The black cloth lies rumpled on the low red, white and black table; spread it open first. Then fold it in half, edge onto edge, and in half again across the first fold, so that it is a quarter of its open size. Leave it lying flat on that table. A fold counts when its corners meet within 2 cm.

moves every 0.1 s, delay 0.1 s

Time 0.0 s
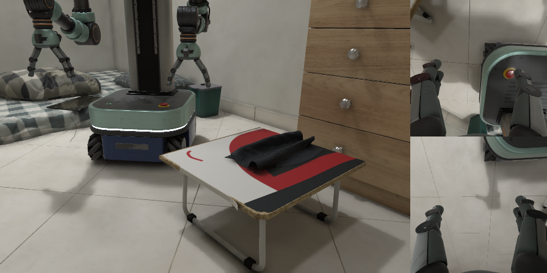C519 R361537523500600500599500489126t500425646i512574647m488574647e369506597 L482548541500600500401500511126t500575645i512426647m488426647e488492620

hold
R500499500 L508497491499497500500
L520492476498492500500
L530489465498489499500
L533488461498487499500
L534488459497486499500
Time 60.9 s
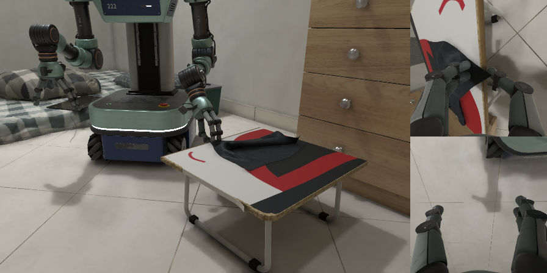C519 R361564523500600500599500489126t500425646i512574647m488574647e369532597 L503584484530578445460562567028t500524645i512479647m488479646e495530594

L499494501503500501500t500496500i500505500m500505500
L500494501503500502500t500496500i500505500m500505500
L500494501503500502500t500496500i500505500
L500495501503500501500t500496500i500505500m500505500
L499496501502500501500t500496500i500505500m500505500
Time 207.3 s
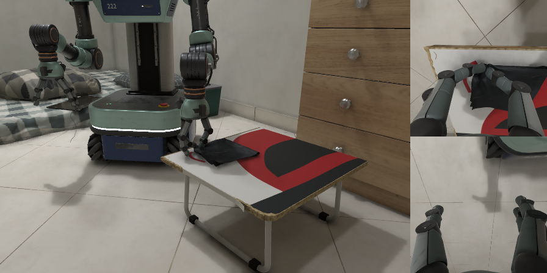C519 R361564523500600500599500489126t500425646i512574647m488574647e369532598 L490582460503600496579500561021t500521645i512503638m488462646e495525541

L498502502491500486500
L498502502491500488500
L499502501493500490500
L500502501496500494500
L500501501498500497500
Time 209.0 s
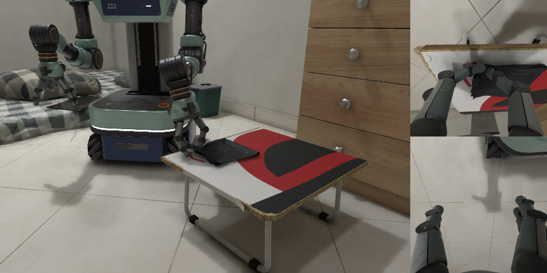C519 R361564523500600500599500489126t500425646i512574647m488574647e369532597 L490582461525595482578491562020t500520645i512503638m488463646e484529550

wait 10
L500499500t500505500i500476508m500513500
L500496500t500506501i500464510
L500492500t500506500
L501487500500500501500t500503500i500483503
L504479497504500506500t500501500i500496501
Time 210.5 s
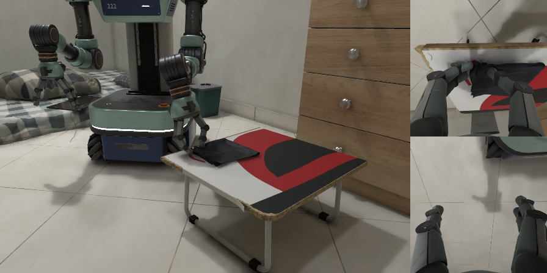C519 R361564523500600500599500489126t500425646i512574647m488574647e369532597 L490580461525595482578491562035t500526646i512473647m488474646e484529550

L506472493507500511500t500499500i500504499
L505479495506500509500i500505499
hold
Li500502500
L500499500
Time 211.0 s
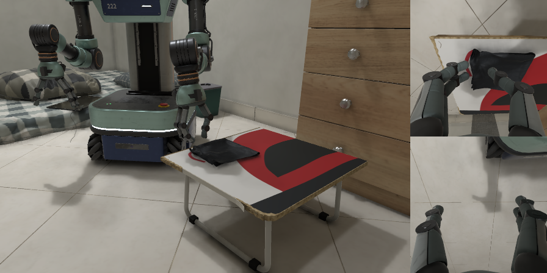C519 R361564523500600500599500489126t500425646i512574647m488574647e369532598 L491572459514598489579495562033t500526645i512475646m488475646e490526544

L500499500500499500500
L500498499500492499500
L500498497500485499500
L499497496499482499500
L499497496499481499500
L500498497500481499500
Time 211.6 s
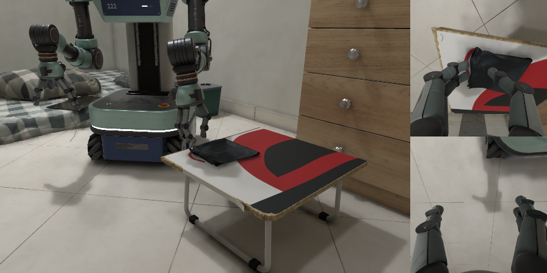C519 R361564523500600500599500489126t500425646i512574647m488574647e369532598 L491571458517598492564495577033t500525645i512476647m488475646e488525540

L500498498500481499500
L499498498500482499500
L499498497500482499500
L500498496500481499500
L500499497500481499500
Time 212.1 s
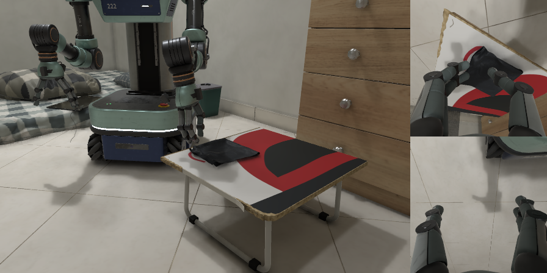C519 R361564523500600500599500489126t500425646i512574647m488574647e369532598 L491571457521598499534494594033t500525645i512476647m488475646e486522535

L500499497500481499500
L500499496500482499500
L500499496500482499500
L500499496500482499500
L500499496500481499500
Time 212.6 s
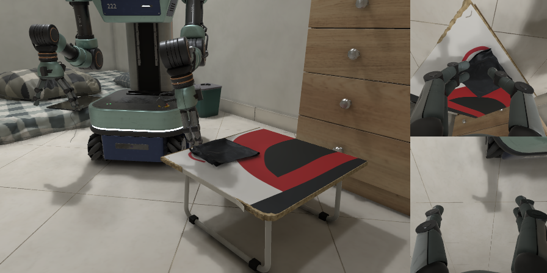C519 R361564523500600500599500489126t500425646i512574647m488574647e369532598 L491571455522597507500493600033t500525645i512476647m488475646e485519529

L500498495500482499500
L500499496500482499500
L500499496500481499500
L500499497500482499500
L500499497500482499500
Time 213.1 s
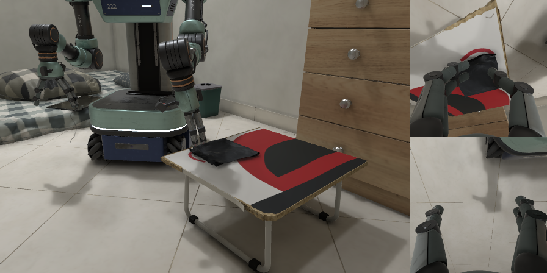C519 R361564523500600500599500489126t500425646i512574647m488574647e369532598 L491571452520597514467493594033t500525645i512476647m488475646e485514523

L500499496499481499500
L500499496499481499500
L500499497500481499500
L500499497500483499500
L500499498500490500500
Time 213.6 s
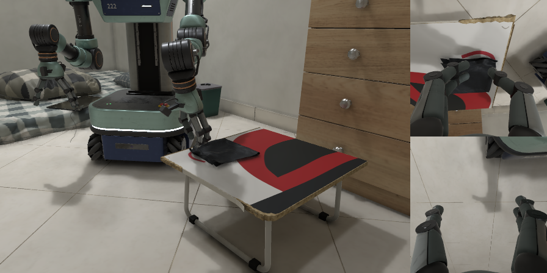C519 R361564523500600500599500489126t500425646i512574647m488574647e369532598 L491571451516597520439494579033t500525645i512476647m488475646e486510518

hold
hold
Lt500491500i500490500m500489500
Lt500481496i500485501m500482502
Lt500474488i500485501m500482502
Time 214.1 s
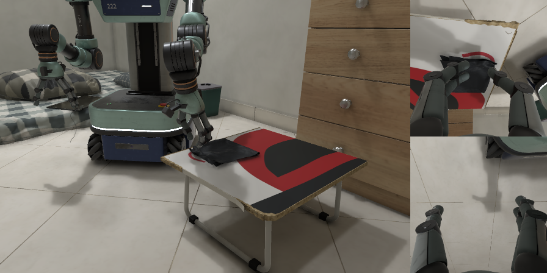C519 R361564523500600500599500489126t500425646i512574647m488574647e369532598 L491571450515597522432494573033t500521645i512472647m488471646e486508517

Lt500475486i500485500m500482501
Lt500477483m500485500
Lt500482486i500494499m500487500
Lt500485488m500490500
Lt500488490m500492500
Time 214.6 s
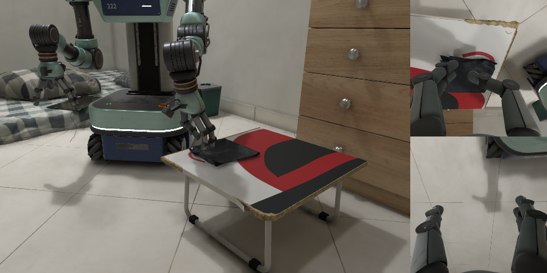C519 R361564523500600500599500489126t500425646i512574647m488574647e369532598 L491571450515597522432494573018t500486625i512455647m488446648e486509517

Lm500493500
Lt500496493m500493500
Lt500499495m500493499
Lt500500497m500493499
L500501500t500501497m500494499
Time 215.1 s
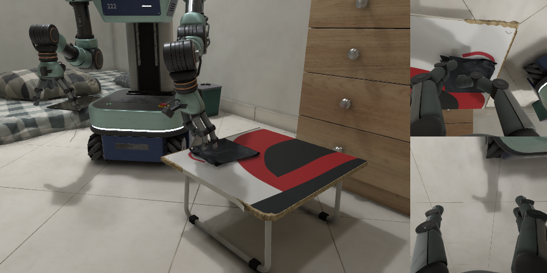C519 R361564523500600500599500489126t500425646i512574647m488574647e369532598 L491571450515597522432494573014t500476614i512454647m488435648e486509517

L501512501t500500497m500494499
L502522502t500500496m500495499
L502517502t500500496m500496499
hold
Lt500500499
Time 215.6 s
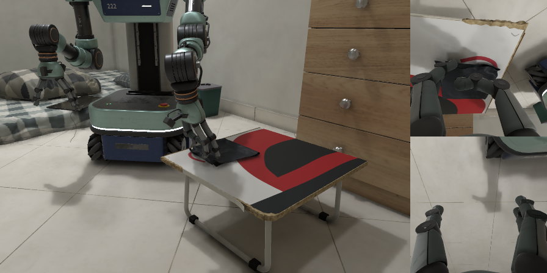C519 R361564523500600500599500489126t500425646i512574647m488574647e369532598 L492578451515596522432494573018t500476608i512454647m488427647e486508516

L500499500
hold
Lt500500498
Lt500500497
hold
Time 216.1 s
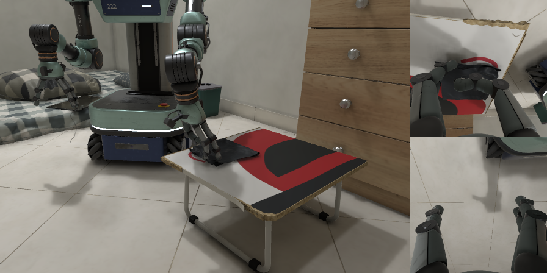C519 R361564523500600500599500489126t500425646i512574647m488574647e369532598 L492578451515597522432494573019t500476606i512454647m488427647e486508516

hold
hold
L500498500t500500501
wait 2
Lt500500501
L501501502499499500500t500500502
L504504504499499501500
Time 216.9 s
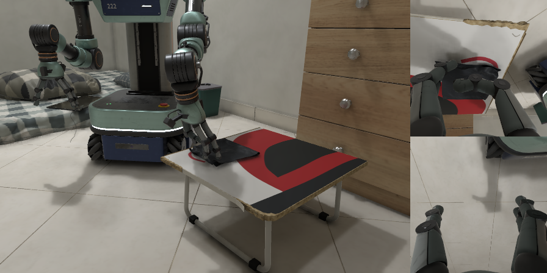C519 R361564523500600500599500489126t500425646i512574647m488574647e369532598 L492578451515597521432494573018t500476606i512454647m488427647e487508517

L507506506498500502500
L507504506497500503500t500500498
L505504505496500504500
L503504503495500506500
L502504502496500505500t500501499
